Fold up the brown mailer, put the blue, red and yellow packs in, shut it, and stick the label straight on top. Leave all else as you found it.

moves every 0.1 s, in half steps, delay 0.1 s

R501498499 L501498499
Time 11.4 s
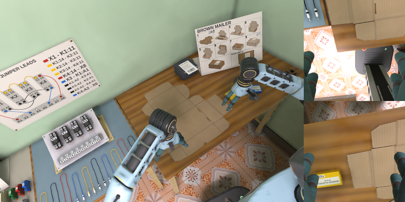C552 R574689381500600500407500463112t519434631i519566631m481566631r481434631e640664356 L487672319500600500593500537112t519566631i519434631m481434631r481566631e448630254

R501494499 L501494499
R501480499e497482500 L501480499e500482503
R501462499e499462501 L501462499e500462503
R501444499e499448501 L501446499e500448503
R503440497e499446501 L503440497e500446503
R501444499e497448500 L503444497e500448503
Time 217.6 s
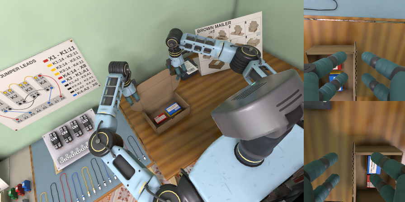C552 R503670424498600504553504415045t519470631i519531631m481531631r481469631e573630390 L443670387498600504447496585019t519517631i519482631m481483631r481519630e437631310

R501530499t500505500i500495500m500495500r500505500 L501528499t500496500i500504500m500505500r500497500
Rt500505500i500495500m500495500r500505500 L501518499t500496500m500505500r500497500
Rt500505500i500495500m500495500r500505500 Lt500496500i500504500m500505500r500502500
Rt500505500i500495500m500495500r500505500 Lt500496500i500504500m500505500
Rt500505500i500495500m500495500r500505500 Lt500496500m500505500
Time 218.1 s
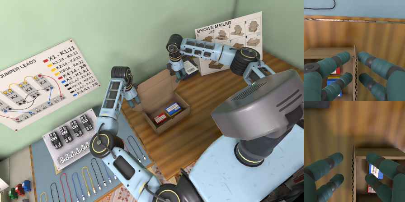C552 R503676425498600504553504415031t519477631i519524631m481524631r481476631e573633390 L443676387498600504447496585008t519511631i519487631m481490631r481515630e436634309

Rt500505500i500495500m500495500r500505500 Lt500496500i500504500m500504500
Rt500505500i500495500m500495500r500505500 Lt500501501i500504501m500500499r500501501
Rt500505500i500495500m500495500r500505500 Lt500502500m500499500r500501501
Rt500505500i500495500m500495500r500505500 Lt500499499i500499500m500502499
Rt500505500i500495500m500495500r500505500 Lt500492497i500508496m500512496r500491497
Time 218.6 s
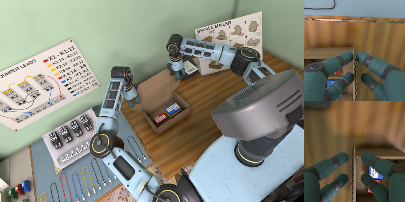C552 R503676425498600504553504415016t519485631i519517631m481517631r481483631e573633390 L443676387498600504447496585002t519510632i519492631m481492631r481519631e436634309

Rt500505500i500495500m500495500r500505500 Lt500486494i500517490m500521490r500481492
R503500497t500505500i500495500m500495500r500505500 Lt500482491i500524486m500525485r500475488
Rt500505500i500495500m500495500r500505500 Lm500521487r500482491
Rt500499500i500495500m500495500r500505500
Ri500495500m500495500r500505500 Lr500484492
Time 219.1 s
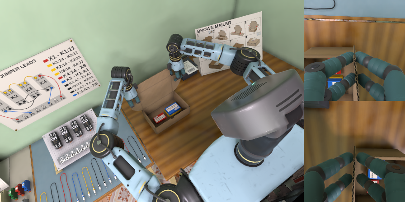C552 R503676425498600504553504415002t519492631i519510631m481510631r481490631e573633390 L443677387498600504447496585000t519507630i519494630m481497630r481511629e436634309

Rt500503499i500495498m500496498r500504498 Li500522487
Rt500511496i500487493m500488494r500514493
Rt500517492i500479487m500480488r500523487
Rt500517491i500476485m500477486r500525485
L501498496
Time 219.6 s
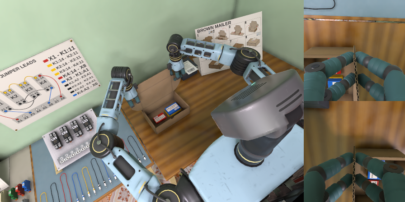C552 R503676425498600504553504415000t519494630i519507631m481506630r481493631e573633390 L443677387498600504447496585000t519507630i519494630m481497630r481511629e436634309

hold
Rr500523486
hold
hold
hold
R503496497
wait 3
R505496491497520500500 L503496497499484499500
R508494486496542502500 L504494496498466496500
R510494477492568500500 L509494490495438493500
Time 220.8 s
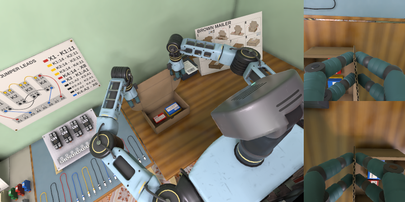C552 R503676424498600504551504414000t519494630i519507631m481506630r481493631e574633390 L443676387498600503446496584000t519507630i519494630m481497630r481511629e436634309

R509496473487588499500 L516496485494416489500
R504498469482604499500 L523498483492396485500
R500500467479616502500 L528500485493384480500
R494498465479622505500r500522488 L532500489493378478500
R490498466479622508500 L534498493495378479500
